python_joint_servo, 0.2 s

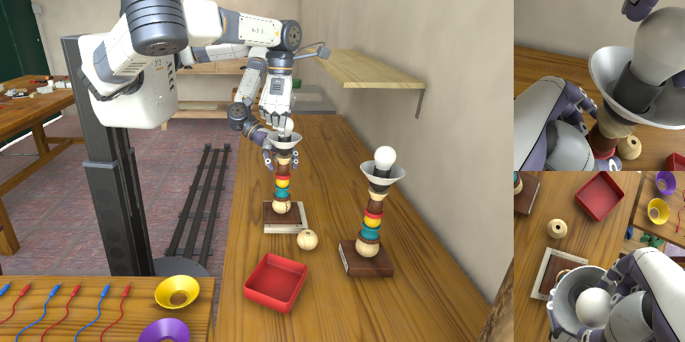R joints 122 38 -115 100 110 -88 154, 526 -167 304, 8 50 -86, -13 -85 -50, 32, tips 15 14 125, 15 79 125, 6 44 74, -10 41 66, -21 39 59. L joints 101 2 -127 107 14 -61 -172, 526 -159 179, 26 -78 -57, -95 -32 0, 32, tips 15 -14 124, 15 -79 125, 6 -44 74, -10 -40 66, -22 -39 60. Torso joints 743. Base. Camera 576 -1014 588, -13 89 -45, 99 15 1
right.servo_j([2.122, 0.666, -2.008, 1.744, 1.929, -1.541, 2.684])
right.gripper.move(0.032)
right.move_thumb(0.015, 0.014, 0.125)
right.move_index(0.015, 0.079, 0.125)
right.move_middle(0.006, 0.044, 0.074)
right.move_ring(-0.010, 0.041, 0.066)
right.move_little(-0.021, 0.039, 0.059)
left.servo_j([1.757, 0.026, -2.212, 1.873, 0.238, -1.072, -3.010])
left.gripper.move(0.032)
left.move_thumb(0.015, -0.014, 0.124)
left.move_index(0.015, -0.079, 0.125)
left.move_middle(0.006, -0.044, 0.074)
left.move_ring(-0.010, -0.040, 0.066)
left.move_little(-0.022, -0.039, 0.060)
torso.move(0.743)
base.move(0.000, 0.000, 0.000)

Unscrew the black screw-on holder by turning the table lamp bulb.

right.servo_j([2.121, 0.666, -2.007, 1.745, 1.926, -1.539, 2.682])
right.gripper.move(0.030)
right.move_thumb(0.015, 0.017, 0.125)
right.move_index(0.015, 0.076, 0.125)
right.move_ring(-0.010, 0.041, 0.065)
left.move_little(-0.021, -0.039, 0.060)
